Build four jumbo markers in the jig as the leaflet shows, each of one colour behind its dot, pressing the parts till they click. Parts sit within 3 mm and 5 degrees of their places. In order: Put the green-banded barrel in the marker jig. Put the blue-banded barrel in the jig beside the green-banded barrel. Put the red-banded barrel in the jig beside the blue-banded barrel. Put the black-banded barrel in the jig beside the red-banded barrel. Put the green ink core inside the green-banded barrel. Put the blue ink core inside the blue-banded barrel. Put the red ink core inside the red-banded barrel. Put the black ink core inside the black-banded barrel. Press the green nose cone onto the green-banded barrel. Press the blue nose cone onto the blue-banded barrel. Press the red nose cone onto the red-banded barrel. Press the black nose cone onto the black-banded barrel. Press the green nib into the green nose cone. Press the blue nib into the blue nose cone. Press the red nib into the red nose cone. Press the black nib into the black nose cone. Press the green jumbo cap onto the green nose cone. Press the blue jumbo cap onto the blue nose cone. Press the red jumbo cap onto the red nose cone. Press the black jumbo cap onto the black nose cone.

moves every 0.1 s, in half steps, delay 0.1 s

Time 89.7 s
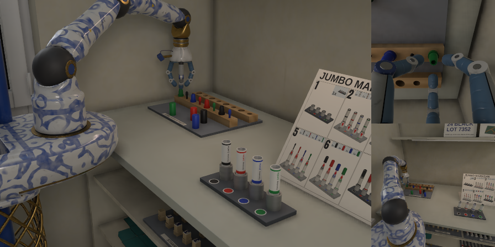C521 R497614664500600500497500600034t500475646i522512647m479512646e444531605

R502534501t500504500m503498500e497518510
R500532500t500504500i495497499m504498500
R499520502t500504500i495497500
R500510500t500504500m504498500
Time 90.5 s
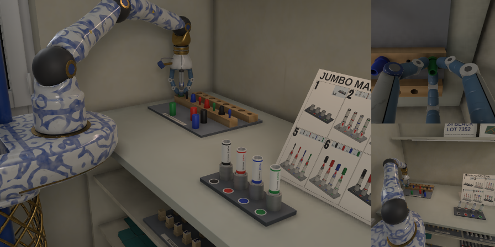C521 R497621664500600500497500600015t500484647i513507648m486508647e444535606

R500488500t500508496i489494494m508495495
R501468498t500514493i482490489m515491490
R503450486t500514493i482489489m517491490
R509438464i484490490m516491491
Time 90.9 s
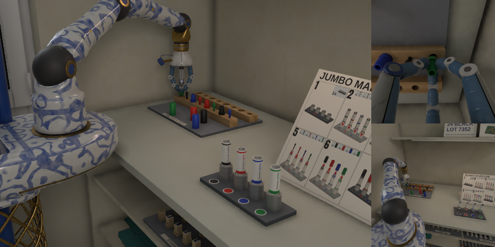C521 R497615663500600500497500600012t500485646i510507646m488507646e444531605

R515438438
R521450415t500514493i484489490m517490490
R527466400t500516492i481488488m519489488
R528478391t500518491i479487486m521488486e495442455
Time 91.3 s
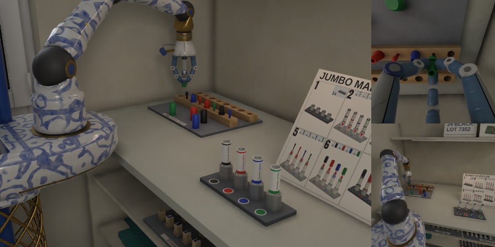C521 R501605647500600501497499600011t500485646i510506646m488507646e442516596

R528486391t500519490i478486485m522487485
R528488391
R529490390
R528490391
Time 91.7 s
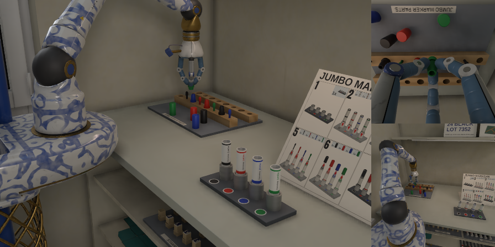C521 R506602626500600501497499600011t500485646i510506646m488507646e442508588

R528490391
R528488391
R528488391e506478461
R528490391
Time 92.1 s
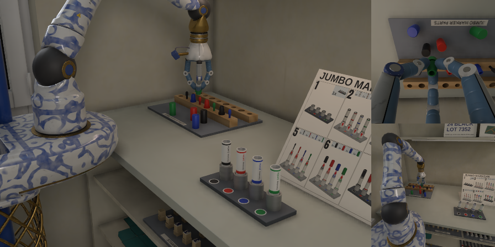C521 R512600600500600501497499600011t500485646i510506646m488507646e444500575

R530490392
R528490391t500516491i482488487m519488487
R528490391t500513494i486490491m515490491
R527490393500500500500
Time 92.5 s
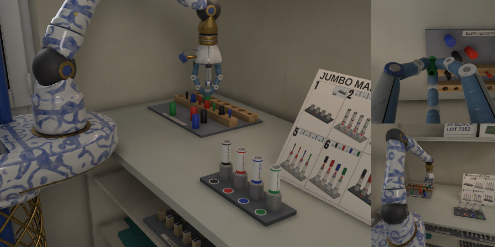C521 R518598576499600500497500600011t500485646i510506646m488507646e447496566

R528490391t500513493
R528488391t500514493e519498469
R530488392e522502473
R529490394e526504470
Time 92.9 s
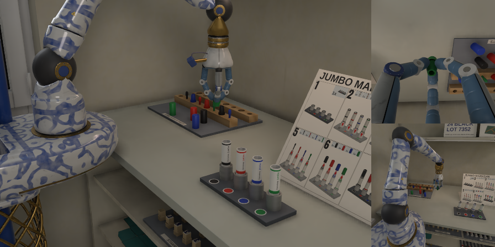C521 R523595553499600501497499600011t500485646i510506646m487507646e451496559

R528490391e529506467
R528490391e530508466
R528490391e533512465
R528490391e534516463
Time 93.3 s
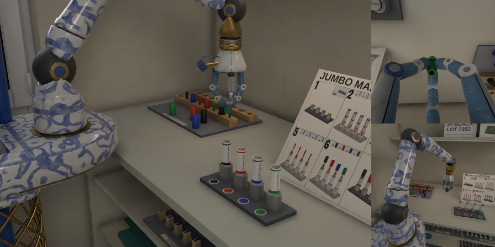C521 R528594533499600500497500600011t500485646i510506646m487507646e456497553

R528490391e537518460
R528490391t500515492i485489490m517490489e538520458
R528490391t500514493i486490491m516491491e538524454
R528490391499500497500e538528449
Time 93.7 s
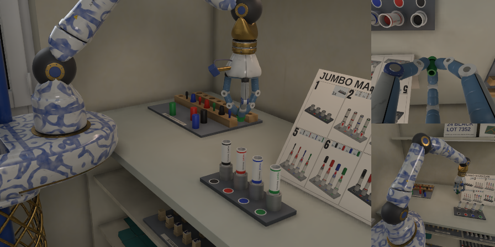C521 R535591506498600500497500600011t500485646i510506646m487507646e467503541

R528490391t500516491i484488489m518489488e540532446
R528490391t500518490i482487487m520488486e540538441
R528492391t500519489i480486485m522487485
R528494391
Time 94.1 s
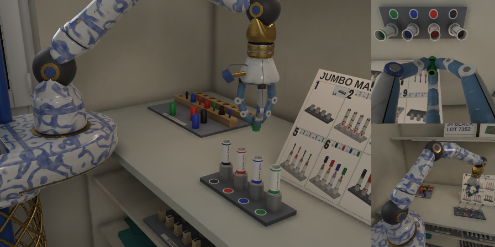C521 R540589486498600500497500600011t500485646i510506646m488507646e473508532

R527504393
R524518400
R520528423
R513534455
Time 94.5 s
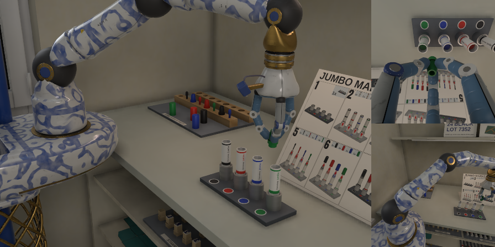C521 R545591464498600500497500600011t500485646i510506646m488507646e481521515

R507530481
Rt500517491i482488488m518488488
Rt500514493i486490491m515490491
hold
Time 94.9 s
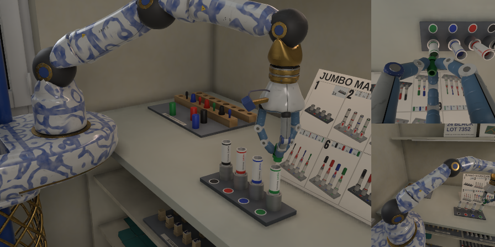C521 R546596460499600500497500600011t500485646i511506646m488507646e482527510

R500500500
R499502502
R497506505498500499500
R497508505496500498500
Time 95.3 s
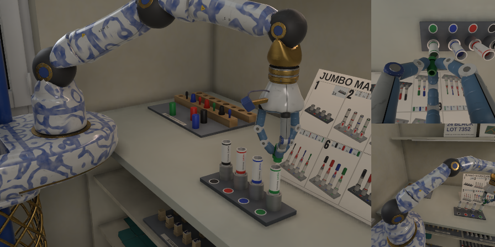C521 R546597460499600500497500600011t500485646i511506646m488507646e482526511

R496508505496500498500
R496510503
R499510502498500499500
R502512501
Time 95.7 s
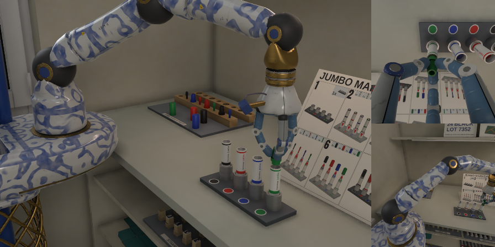C521 R545599461500600498497502600011t500485646i511506646m488507646e482525513

R500512500m515489490
R500514500
R500516500
R500518500
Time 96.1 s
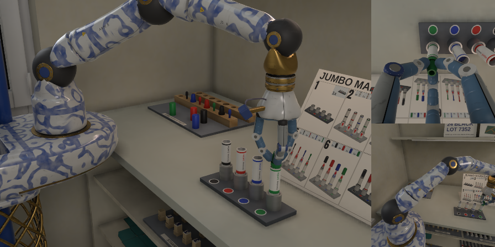C521 R545602461500600497497503600011t500485646i510506646m487507646e483525513

R500516500
R500518500t499516492i484489490m517488489
Rt499518490i482488488m519487487
Ri477487484m522488485
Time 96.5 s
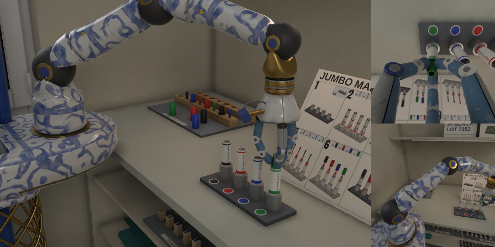C521 R545603461500600497497503600011t500486646i510506646m487507645e483525513

hold
Rt500518490
R500512500t500509496i488493493m512493494
R500508500t500499500i500499500m500499500
R502504501i501500500m499500500
R500500500t500499500i501501500m499501500
R500486500t500499500i501501500m499501500e502500505
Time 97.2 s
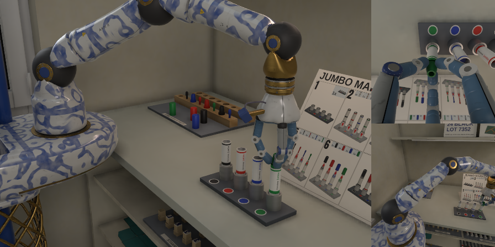C521 R545603461500600497497503600015t500483646i512506646m486508646e483525513

R500464500t500498500i502501500m498501500
R498446508t500491500i510506500m492504500
R493436523m493504500
R489442550t500495500
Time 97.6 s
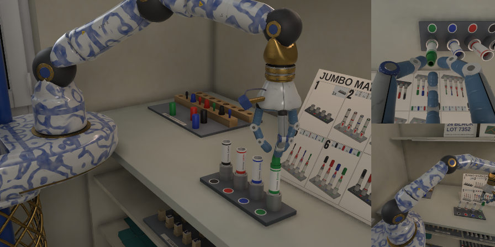C521 R545595462500600497497503600026t500478646i517510646m481510646e482524514

R483458581
R478480600
R476496608
R476508613e468458571
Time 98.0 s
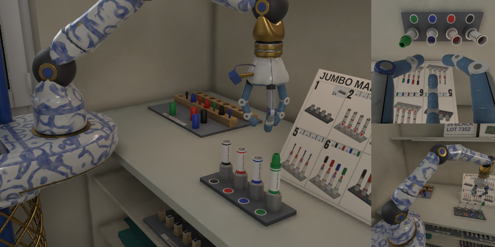C521 R541588483501600497497503600034t500475646i522513646m478512646e474509529

R476512613501500503500e469466569
R476514613e466472561
R475514610e465474554
R474514612e465478550
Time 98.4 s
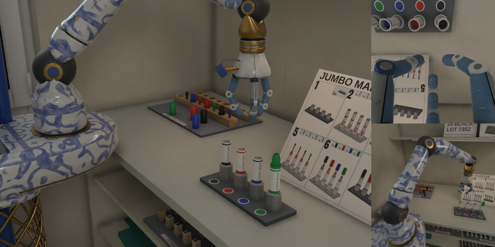C521 R536590507501600497498503600035t500475646i522513646m478512646e466502543

R474514612e467480546
R474514612504500502500e468486542
R477514611
R477514611
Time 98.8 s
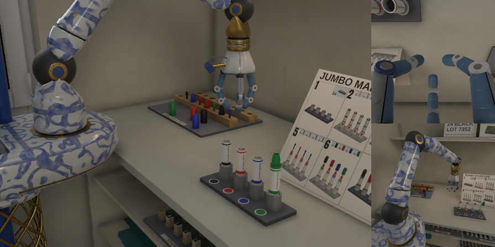C521 R531593531501600498498502600035t500475646i522513646m478512646e459499553

R474514612
R475512610
R475514610
R477514611501500503500
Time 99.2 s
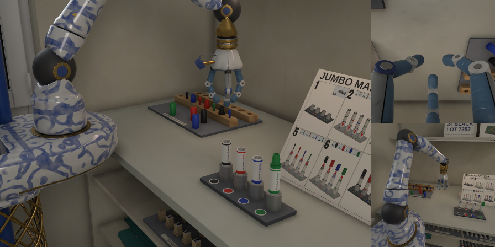C521 R527596555501600499497501600035t500475646i522513646m478512646e453497560

R475514610e483508545
R474514612e482510547
R474514612e483512543
R477514611e487516540
